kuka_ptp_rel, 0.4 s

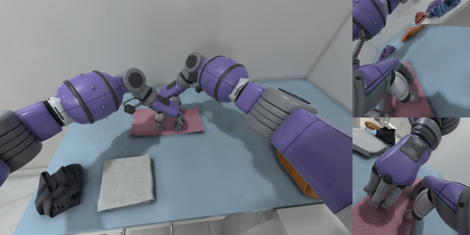R joints 100 12 -66 42 96 -71 -67, 629 -22 841, 0 0 -100, 5 100 0, 34, tips 15 22 124, 21 71 125, 4 71 125, -13 72 122. L joints 99 23 -78 74 99 -62 -51, 543 -19 841, 0 -1 -100, 5 100 -1, 34, tips 15 -22 124, 21 -71 125, 4 -71 126, -13 -72 122. Torso joints 389. Base. Head -6 46. Camera 179 -8 1270, 69 -7 -72, -10 -100 0

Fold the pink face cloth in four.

R: PTP_REL {A1 -0.19, A2 -0.43, A3 0.18, A4 -1.11, A5 0.14, A6 -0.13, A7 -1.36}
R: GRIP(18.1)
R: SET_thumb({thumb_x 0.0, thumb_y 3.8, thumb_z 0.1})
R: SET_index({index_x 0.0, index_y -4.3, index_z 0.1})
R: SET_middle({middle_x 0.0, middle_y -4.3, middle_z 0.0})
R: SET_ring({ring_x 0.0, ring_y -4.8, ring_z 0.0})
L: PTP_REL {A1 -0.34, A2 -0.17, A3 -0.01, A4 -0.41, A5 -0.10, A6 0.16, A7 -0.37}
L: GRIP(18.4)
L: SET_thumb({thumb_x 0.0, thumb_y -1.9, thumb_z 0.1})
L: SET_index({index_x 0.0, index_y 4.7, index_z 0.0})
L: SET_middle({middle_x 0.0, middle_y 5.3, middle_z 0.1})
L: SET_ring({ring_x 0.0, ring_y 4.8, ring_z 0.0})
